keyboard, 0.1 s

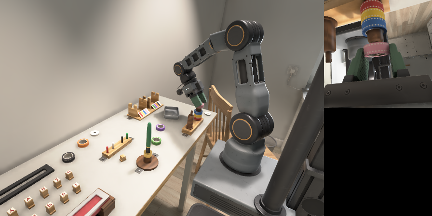R 215 380 869, 51 76 -40, 62 0 79, 40. Base. Camera 494, 3 44 90, 100 -7 0

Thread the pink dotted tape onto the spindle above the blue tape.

> f7 x5
